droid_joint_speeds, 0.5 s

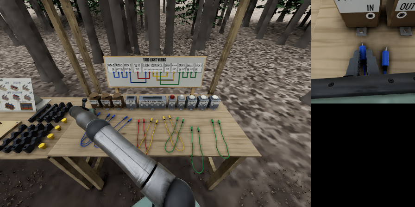R joints -24 72 -12 41 -34 41 72, 859 178 22, 64 -31 -70, -46 -89 -2, 11. Torso joints 482. Head -33 39. Camera 5 104 665, 65 -42 -63, -54 -84 0

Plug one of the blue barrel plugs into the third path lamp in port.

[0.07, -0.22, -0.05, 0.35, 0.09, -0.45, 0.37, 1.00, 0.000, 0.00, 0.00]
